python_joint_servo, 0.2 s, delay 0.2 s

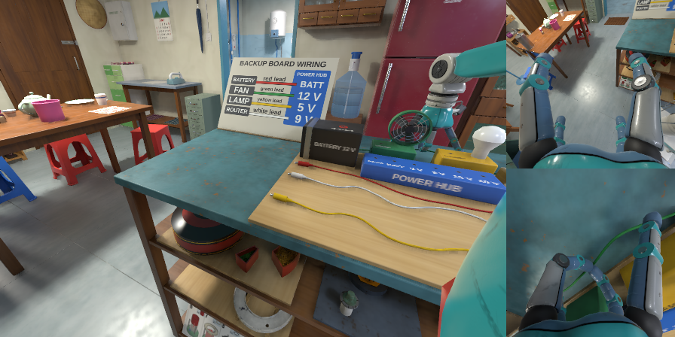R joints -10 80 2 52 86 -75 -150, 212 -808 31, 0 -4 -100, -32 95 -4, 0, tips 0 -5 113, 87 0 116, 0 6 113, -84 0 118. L joints 4 73 53 128 -74 84 -55, 341 392 430, 72 -48 -50, -29 -86 42, 126, tips 0 73 123, 73 0 123, 0 -73 123, -73 0 123. Torso joints 470. Base. Head -44 28. Camera 142 -63 271, 64 -61 -47, -69 -72 0
right.servo_j([-0.178, 1.390, 0.036, 0.908, 1.496, -1.315, -2.622])
right.gripper.move(0.000)
right.move_thumb(0.000, -0.005, 0.113)
right.move_index(0.087, 0.000, 0.116)
right.move_middle(0.000, 0.006, 0.113)
right.move_ring(-0.084, 0.000, 0.118)
left.servo_j([0.064, 1.268, 0.922, 2.237, -1.285, 1.461, -0.964])
left.gripper.move(0.126)
left.move_thumb(0.000, 0.073, 0.123)
left.move_index(0.073, 0.000, 0.123)
left.move_middle(0.000, -0.073, 0.123)
left.move_ring(-0.073, 0.000, 0.123)
torso.move(0.470)
base.move(0.000, 0.000, 0.000)
head.move(-0.767, 0.489)

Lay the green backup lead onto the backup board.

right.servo_j([-0.193, 1.409, 0.054, 0.918, 1.508, -1.331, -2.619])
right.move_thumb(0.000, 0.002, 0.108)
right.move_middle(0.000, -0.003, 0.107)
right.move_ring(-0.087, 0.000, 0.116)
base.move(0.000, 0.000, -0.001)
head.move(-0.764, 0.488)
